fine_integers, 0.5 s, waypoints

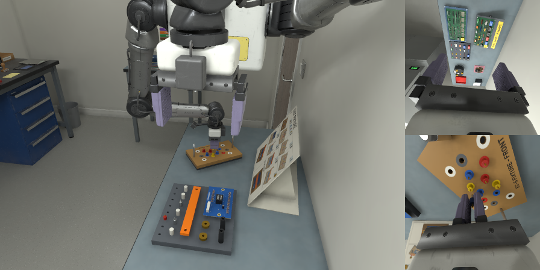R -146 -37 86, 0 0 -100, -98 -20 0, 11. L 609 90 607, 0 0 -100, 0 100 0, 94. Base. Camera 948 179 779, -84 -21 -50, -24 97 0
-14574,-3667,8584,-24258,19909,-52,1059,60899,8960,60656,-21,31415,0,9400,0,0,0

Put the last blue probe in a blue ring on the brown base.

-20733,-2320,7273,-24450,19740,-71,658,60879,8946,60640,-19,31413,0,9400,67,-4,0
